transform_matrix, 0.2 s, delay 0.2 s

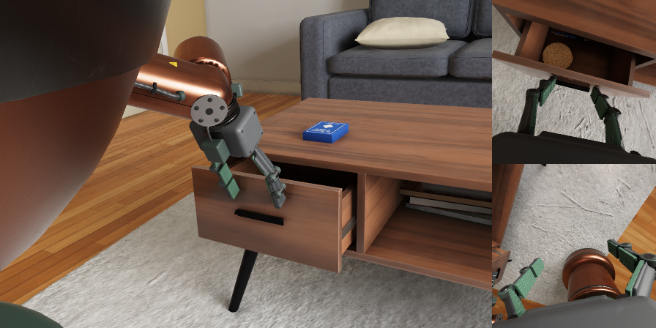R 509 7 659, 0 0 -100, 0 -100 0, 138. L 346 598 386, 32 33 -89, 71 -71 -1, 84. Camera 177 -156 713, 19 92 -33, 97 -23 -6
right matrix: 1.000 0.001 0.002 0.509 0.001 -1.000 0.002 0.007 0.002 -0.002 -1.000 0.659; gripper: 0.138
left matrix: 0.628 0.708 0.323 0.346 0.625 -0.706 0.332 0.598 0.463 -0.006 -0.886 0.386; gripper: 0.084

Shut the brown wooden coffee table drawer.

right matrix: 1.000 0.000 0.000 0.509 0.000 -1.000 0.000 0.007 0.000 0.000 -1.000 0.659
left matrix: 0.620 0.712 0.328 0.398 0.626 -0.702 0.340 0.651 0.472 -0.005 -0.881 0.388
